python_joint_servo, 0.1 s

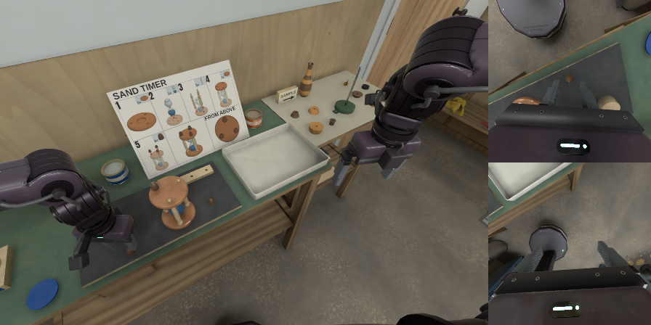R joints -17 130 17 123 -64 29 141, 398 -322 234, 0 0 -100, 0 -100 0, 110. L joints 105 58 -125 118 -67 -3 -43, 395 260 63, 0 0 -100, 16 99 0, 40. Torso joints 788. Base. Camera 132 -12 636, 65 -10 -75, -15 -99 0
right.servo_j([-0.296, 2.264, 0.296, 2.141, -1.115, 0.500, 2.469])
right.gripper.move(0.110)
left.servo_j([1.840, 1.017, -2.190, 2.058, -1.162, -0.057, -0.747])
left.gripper.move(0.040)
torso.move(0.788)
base.move(0.000, 0.000, 0.000)

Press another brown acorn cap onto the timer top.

left.servo_j([1.841, 1.017, -2.190, 2.058, -1.161, -0.056, -0.745])
